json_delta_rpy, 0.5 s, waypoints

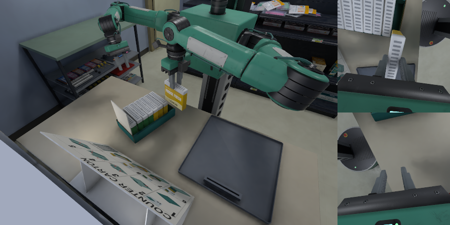R 454 -283 159, 4 35 -94, 100 -7 1, 34. L 446 79 217, -1 0 -100, -100 7 1, 28. Base. Camera 875 440 617, -51 -48 -71, -68 73 -1

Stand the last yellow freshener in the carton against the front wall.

{"right": {"position": {"x": -0.2, "y": -0.3, "z": 0.0}}, "left": {"position": {"x": -5.6, "y": -86.6, "z": -34.2}, "rotation": {"roll": -0.3, "pitch": -0.2, "yaw": 0.0}, "grip": 0.17}}
